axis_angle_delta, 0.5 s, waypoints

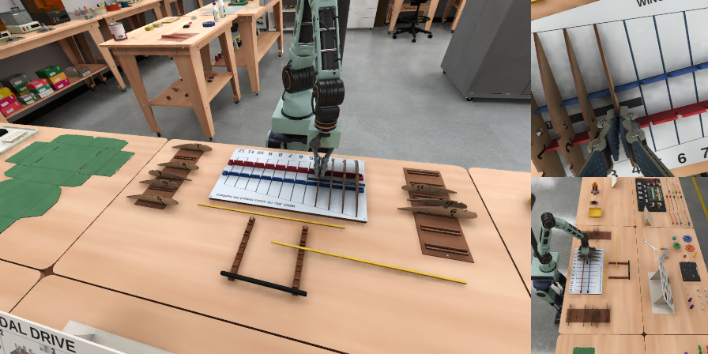R 360 128 39, -1 -1 -100, 0 -100 1, 3. Base. Camera 1010 140 611, -70 -23 -68, -25 97 -7

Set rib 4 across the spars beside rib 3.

gripper: 1.7
base: 0.0 0.0 0.0
